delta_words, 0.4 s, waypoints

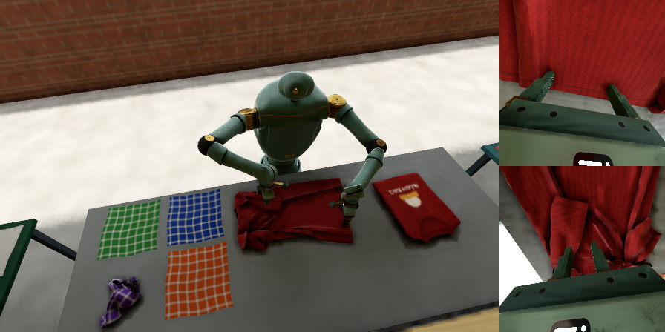R 39 1047 616, -1 100 0, 18 0 -98, 33. L 426 1137 574, 0 100 0, 4 0 100, 100. Base. Camera 1955, -3 78 62, 100 4 0

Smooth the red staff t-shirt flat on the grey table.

R right 0 L down 4
